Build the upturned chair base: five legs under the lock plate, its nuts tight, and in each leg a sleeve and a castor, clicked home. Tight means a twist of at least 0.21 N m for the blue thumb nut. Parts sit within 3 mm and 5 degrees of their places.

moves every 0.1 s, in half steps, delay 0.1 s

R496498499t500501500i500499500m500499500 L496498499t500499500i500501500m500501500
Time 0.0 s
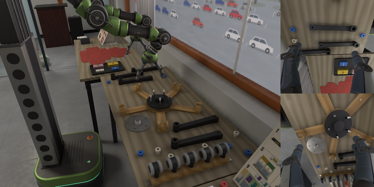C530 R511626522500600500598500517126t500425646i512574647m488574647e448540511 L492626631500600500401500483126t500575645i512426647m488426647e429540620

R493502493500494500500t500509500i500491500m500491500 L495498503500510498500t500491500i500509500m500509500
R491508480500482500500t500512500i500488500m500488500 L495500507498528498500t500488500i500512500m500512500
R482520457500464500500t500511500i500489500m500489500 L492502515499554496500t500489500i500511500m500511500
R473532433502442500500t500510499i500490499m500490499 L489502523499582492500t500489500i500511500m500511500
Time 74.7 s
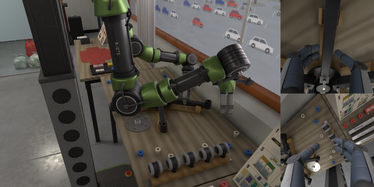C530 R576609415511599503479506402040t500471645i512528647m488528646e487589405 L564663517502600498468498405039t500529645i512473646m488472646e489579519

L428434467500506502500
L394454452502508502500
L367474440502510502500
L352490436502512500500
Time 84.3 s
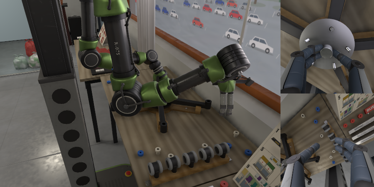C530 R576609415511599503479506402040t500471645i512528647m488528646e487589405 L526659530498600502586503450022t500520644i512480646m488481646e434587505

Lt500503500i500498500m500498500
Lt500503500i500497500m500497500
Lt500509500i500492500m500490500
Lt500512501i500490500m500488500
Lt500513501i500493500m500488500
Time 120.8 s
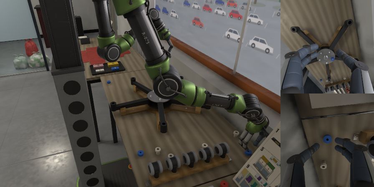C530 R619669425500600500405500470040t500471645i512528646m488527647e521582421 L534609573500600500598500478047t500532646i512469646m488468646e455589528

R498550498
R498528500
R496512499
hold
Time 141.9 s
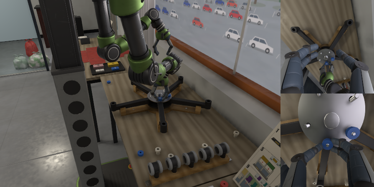C530 R526658516500600500598500522017t500482644i512518645m488514645e502584447 L534609573500600500598500478047t500532646i512469646m488468646e455589528

R500498500500596500500t500528485
R500498500500620500500t500528486m500481492
R498496500500630500500
R498496500502634500500
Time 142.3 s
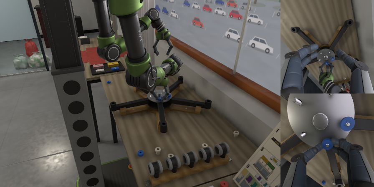C530 R526658516501600499597499474017t500482644i512518645m488514645e498586440 L534609573500600500598500478047t500532646i512469646m488468646e455589528

R498498500502636500500
R498498500502636498500
R498498498502634498500
R498498498502626498500t500527487i500478491
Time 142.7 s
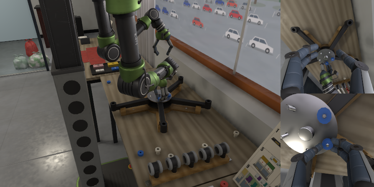C530 R526658516500600498549499413017t500482644i512518645m488514645e491588428 L534609574500600500598500478047t500532646i512469646m488468646e455589528

R498498498502614498500
R498498498502588498500
R498498498502554498500t500527487i500479491m500482492
Rt500526487
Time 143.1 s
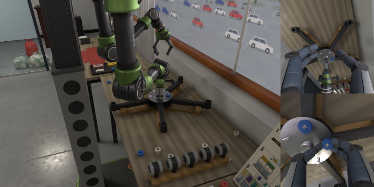C530 R526658517500600499483499401017t500482644i512517645m488514645e487589422 L534609574500600500598500478047t500532646i512469646m488468646e455589528

Rm500482492
hold
hold
Rt500521491i500483494m500486494
Rt500508497i500493498m500494498
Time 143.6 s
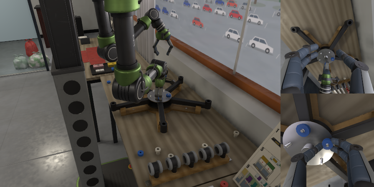C530 R526658517500600500473500404019t500481644i512518646m488515645e487589422 L534609573500600500598500478047t500532646i512469646m488468646e455589528

Rt500499500i500501500m500501500
R499498496t500498500i500502500m500502500
Rt500498500i500503500m500503500
Rt500497500i500504500m500504500
Rt500494500i500506500m500508500
Rt500493501m500508501
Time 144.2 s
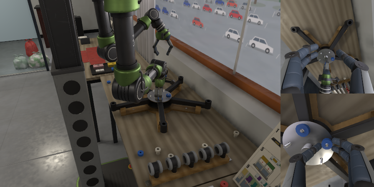C530 R526658517500600499473500404026t500477645i512521646m488519645e487589421 L534609573500600500598500478047t500532646i512469646m488468646e455589528

Rt500497501i500504501
hold
R498498500502498500500
R498494500502490500500m500501500
R498490498500478500500
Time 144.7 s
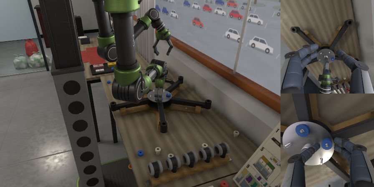C530 R526658517500600500473500404036t500473646i512526647m488525646e487589421 L534609573500600500598500478047t500532646i512469646m488468646e455589528

R498488498500456500500
R498486498500432500500
R500490498500412500500
R500494498502398500500
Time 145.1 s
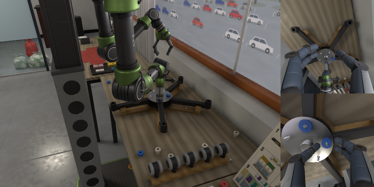C530 R526656516500600499495499400036t500473646i512526647m488526646e487589422 L534609573500600500598500478047t500532646i512469646m488468646e455589528

R500500500502390500500
R500506500502388500500
R502508500502398500500
R502510500500412502500
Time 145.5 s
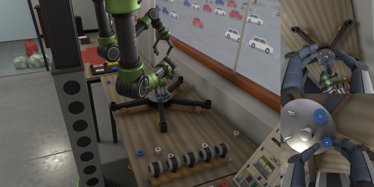C530 R526656516501600499555499416036t500473646i512526647m488526646e491588428 L534609573500600500598500478047t500532646i512469646m488468646e455589528

R500508498500442502500
R498504498500470502500
R498500498500490500500
hold
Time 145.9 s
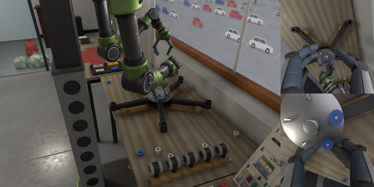C530 R526658516500600500583500445036t500473646i512526647m488526646e495587434 L534609574500600500598500478047t500532646i512469646m488468646e455589528

hold
Rt500504500i500496500m500497500
Rt500505500i500495500m500490500
Rt500505500i500495500
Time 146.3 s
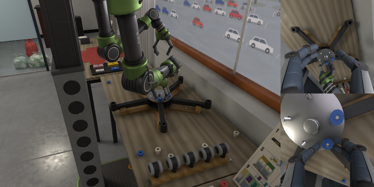C530 R526658516500600500584500446033t500475646i512525647m488525646e495587435 L534609573500600500598500478047t500532646i512469646m488468646e455589528

Rt500505500i500494500m500495500
Rt500505500i500495500m500497500
Rt500505499i500496499m500497499
Rt500516493i500489495m500487495
Rt500524488i500482492m500481492
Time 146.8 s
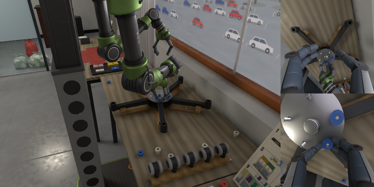C530 R526658516500600500584500446022t500480646i512519647m488518647e495587435 L534609573500600500598500478047t500532646i512469646m488468646e455589528

R500498498500502500500t500521490i500484494m500484494
R500498498500516500500t500522489i500483493m500484493
R500498498500534500500i500482493m500483493
R498498498500562500500
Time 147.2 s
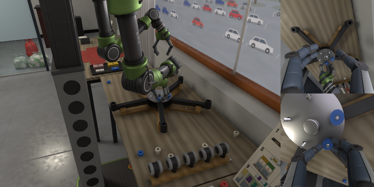C530 R526658516500600499583500444018t500482644i512518646m488515645e495587434 L534609574500600500598500478047t500532646i512469646m488468646e455589528

R498498498500586500500t500522489
R498496498500594500500
R498496498502588500500
R496498497502560500500
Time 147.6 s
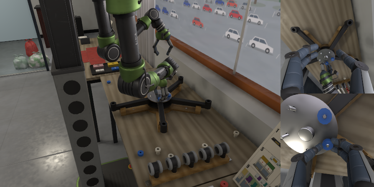C530 R526658517500600499552499415017t500482644i512517646m488515645e491588429 L534609574500600500598500478047t500532646i512469646m488468646e455589528

R496496497502534500500
Rt500523489m500482492
hold
hold
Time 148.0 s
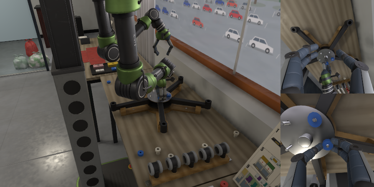C530 R526658517500600500529500404017t500482644i512517646m488515646e489589426 L534609573500600500598500478047t500532646i512469646m488468646e455589528

R496498497500522500500
R496498497500542500500
R496498497500558500500
R494498497500560500500
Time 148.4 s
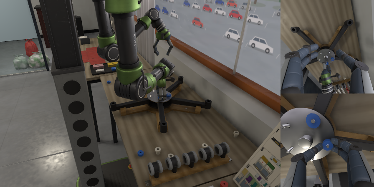C530 R526658517500600499520499402017t500482644i512516646m488516646e489589425 L534609573500600500598500478047t500532646i512469646m488468646e455589528

R494498497502544500500m500480491
hold
Ri500482492
Ri500481492
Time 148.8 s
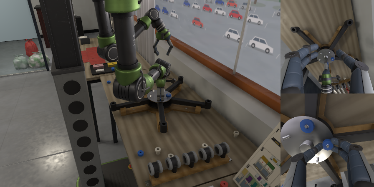C530 R526658517500600500495500400018t500482644i512517646m488516646e488589422 L534609573500600500598500478047t500532646i512469646m488468646e455589528

R496498497500506500500
hold
Rt500524488i500480491m500480491
hold
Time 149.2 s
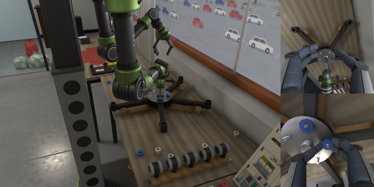C530 R526658517500600500493500400018t500482644i512517646m488516645e488589422 L534609573500600500598500478047t500532646i512469646m488468646e455589528

Rt500513495i500490496m500489496
Rt500500501i500500501m500500501
Rt500499500i500501500m500501500
R498498498t500498500i500503500m500503500
Rt500497499i500503499m500504499
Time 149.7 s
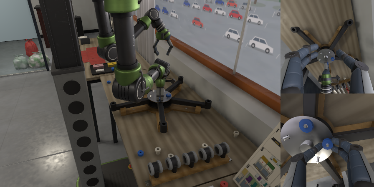C530 R526658517500600500492500400021t500480645i512519647m488517646e487589422 L534609573500600500598500478047t500532646i512469646m488468646e455589528

Rt500494500i500506500m500507500
Rt500493500m500507500
Rt500496501m500506501
hold
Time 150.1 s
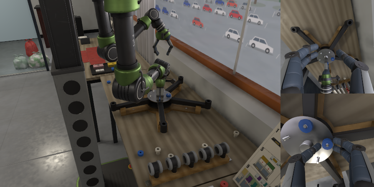C530 R526658517500600500492500400032t500475644i512524646m488523646e487589422 L534609573500600500598500478047t500532646i512469646m488468646e455589528

hold
R498496498500488500500i500501500
R498492498500470500500
R498488498500454500500
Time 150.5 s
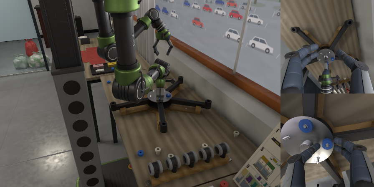C530 R526658517500600500493500400036t500473645i512525646m488526646e487589422 L534609573500600500598500478047t500532646i512469646m488468646e455589528

R500486498500444500500
R500490498500442500500
R500500498500442500500
R498508498502442500500
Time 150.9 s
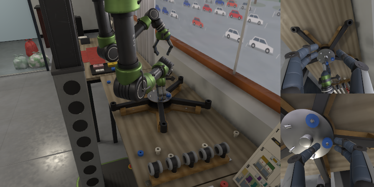C530 R526656517500600499523499403036t500473645i512526646m488526646e489589424 L534609573500600500598500478047t500532646i512469646m488468646e455589528

R498510498502442500500
R500508498500452500500
R500504498500470502500
hold
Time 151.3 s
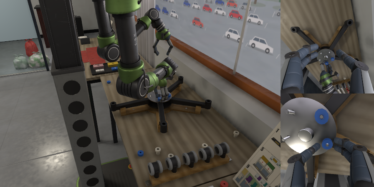C530 R526658516500600500554500416036t500473645i512526646m488526646e491588428 L534609573500600500598500478047t500532646i512469646m488468646e455589528

hold
hold
hold
R498500498t500508500i500492500m500495500
Rt500510500i500490500
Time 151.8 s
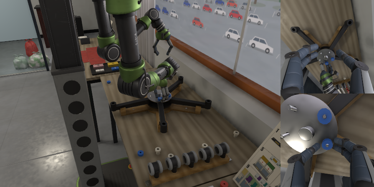C530 R526658516500600500559500419036t500473645i512526646m488526646e492588429 L534609573500600500598500478047t500532646i512469646m488468646e455589528

Rt500504500i500496500
Rt500499500i500495500m500495500
Ri500500501m500495500
hold
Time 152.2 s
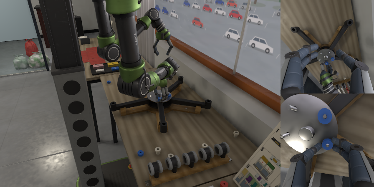C530 R526658516500600500559500419025t500478646i512519647m488520646e492588429 L534609573500600500598500478047t500532646i512469646m488468646e455589528

Rt500513496i500492497m500493498
Rt500523491i500483493m500486494
Rt500523490i500483493m500486494
Rt500520492i500485494
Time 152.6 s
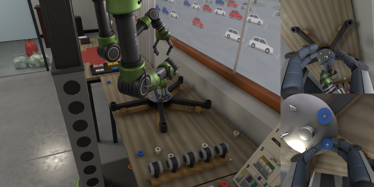C530 R526658516500600500559500419019t500481645i512517646m488516646e492588429 L534609573500600500598500478047t500532646i512469646m488468646e455589528

R500498498500510498500t500521491i500483493m500486494
R500498498500530498500t500523489i500481492m500485493
R500498498500546500500t500525488i500480491m500483493
R500498498500556500500t500526487i500479491
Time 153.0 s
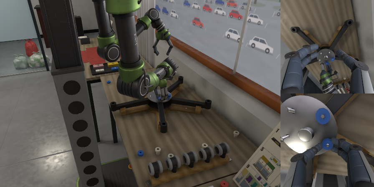C530 R526658516500600500551500414018t500481644i512517646m488515645e491588428 L534609574500600500598500478047t500532646i512469646m488468646e455589528

R500496498500548500500
R498496498502530500500t500525488m500483493
hold
R496496497500506500500
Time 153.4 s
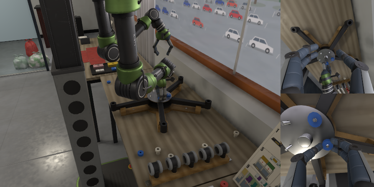C530 R526658517500600500529500404017t500482644i512515646m488516645e489589426 L534609574500600500598500478047t500532646i512469646m488468646e455589528

Ri500482492m500482492
hold
hold
Rt500519493i500486495m500486495 Lt500497499i500503500m500504500
Rt500506498i500495499m500495499 Lt500492498i500505499m500505499
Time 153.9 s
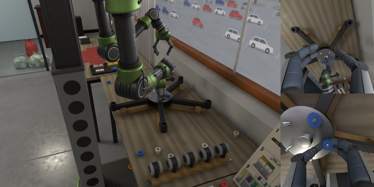C530 R526658517500600499528499404017t500482644i512515646m488516645e489589425 L534609574500600500598500478046t500532646i512469646m488468646e455589528

Rt500499500i500501500m500501500 Lt500497500i500503500m500502500
Rt500498500i500502500m500502500 Lt500492498i500506499m500505499
Rt500497500i500503500m500503500 Lt500502501i500500501m500500501
Rt500497500i500504500m500504500
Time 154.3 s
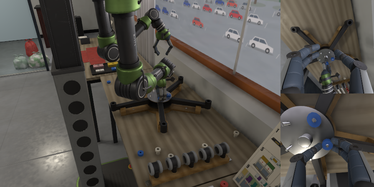C530 R526658517500600499528499404022t500479645i512518646m488518646e489589425 L534609573500600500598500478035t500525644i512474646m488473646e455589528

Rt500494500i500509500m500507500
Rt500495501i500509500
Rt500497501i500506500m500505501
Ri500502500
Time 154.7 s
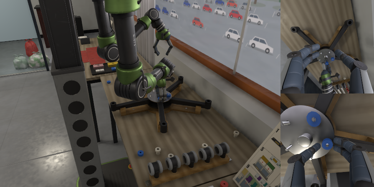C530 R526658517500600499527499404035t500473645i512526647m488524646e489589425 L534609573500600500598500478039t500529645i512473647m488472647e455589528

R500496498 L500502500
R500478498m500501500 L507516507500498500500
R501458494500502500500 L516536516500494500500
R511436477500508500500 L528564530500490500500
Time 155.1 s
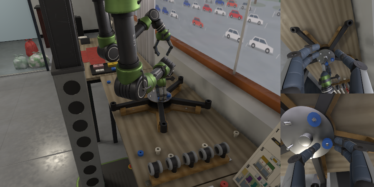C530 R526656516500600500527500404037t500473645i512527647m488526647e489589425 L535611574500600500598500479039t500529645i512473647m488472647e456589528

R525426453500514500500 L536584542500488500500
R546424422500526500500 L537582540500488500500
R564428396500534500500 L530566533502490498500
R572434379500540500500 L515538518
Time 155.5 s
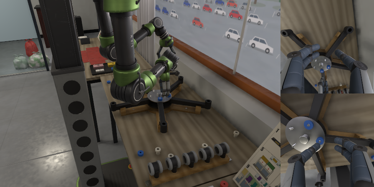C530 R532644508500600500517500401037t500473645i512527647m488526647e486589420 L541624581499600499599500486039t500529645i512473647m488472647e458588531

R575436374498542500500 L505516507
R578440372498542500500
R579442372498542498500
R580444370498542498500 L498498500500500500500
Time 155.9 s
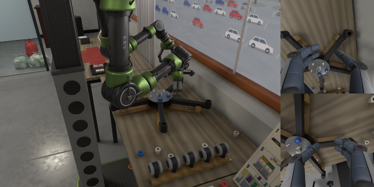C530 R545633486499600500492500400037t500473645i512527647m488526647e479588414 L543628583500600500599500487039t500529645i512473647m488472647e459588531

R580444370498544500500
R582444371498544500500
R582446371498544500500
R582446371498544500500
